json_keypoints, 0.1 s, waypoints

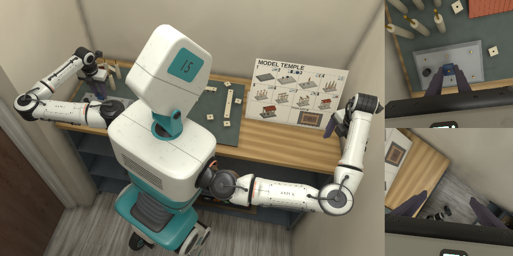R 441 -492 1119, 7 -6 -100, -64 -76 0, 128. L 219 544 967, 10 4 -99, 39 -92 0, 31. Base. Camera -369 -391 2030, 51 34 -79, 57 -82 2
{"right": {"points": [431.9, -484.5, 1238.4, 488.3, -435.2, 1119.0, 392.9, -548.3, 1118.9]}, "left": {"points": [207.0, 538.5, 1086.8, 228.7, 520.1, 967.4, 208.8, 567.5, 967.5]}, "base": [0.0, 0.0, 0.000]}

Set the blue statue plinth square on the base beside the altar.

{"right": {"points": [432.6, -483.7, 1238.7, 489.1, -434.4, 1119.2, 393.6, -547.5, 1119.2]}, "left": {"points": [198.4, 535.0, 1063.5, 218.0, 521.7, 944.2, 201.7, 558.2, 944.2]}, "base": [-0.1, 0.0, 0.000]}
